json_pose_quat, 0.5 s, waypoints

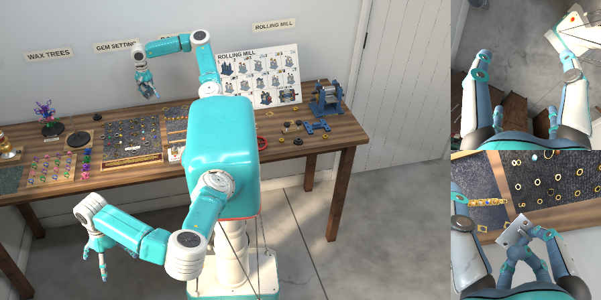R 382 -556 152, 0 0 -100, 68 -73 0, 70, tips 0 -101 104, 12 0 123, 0 -17 79, -2 0 118. L 347 431 227, 1 0 -100, 0 -100 0, 126, tips 0 73 123, 73 0 123, 0 -73 123, -73 0 123. Base. Camera -39 1121 1252, 2 -74 -67, -100 1 -5
{"right": {"position": [0.382, -0.556, 0.152], "rotation": [0.002, 0.931, 0.366, 0.000], "gripper": 0.070, "thumb": [0.000, -0.101, 0.104], "index": [0.012, 0.000, 0.123], "middle": [0.000, -0.017, 0.079], "ring": [-0.002, 0.000, 0.118]}, "left": {"position": [0.347, 0.431, 0.227], "rotation": [0.002, -1.000, 0.000, -0.003], "gripper": 0.126, "thumb": [0.000, 0.073, 0.123], "index": [0.073, 0.000, 0.123], "middle": [0.000, -0.073, 0.123], "ring": [-0.073, 0.000, 0.123]}, "base": [0.000, 0.000, 0.000]}

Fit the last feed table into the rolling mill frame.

{"right": {"position": [0.333, -0.509, 0.220], "rotation": [0.000, 0.977, 0.213, -0.001], "gripper": 0.069, "thumb": [0.000, -0.100, 0.104], "index": [-0.004, 0.000, 0.114], "middle": [0.000, -0.018, 0.080], "ring": [0.014, 0.000, 0.104]}, "left": {"position": [0.348, 0.432, 0.227], "rotation": [-0.001, -1.000, 0.000, 0.001]}}
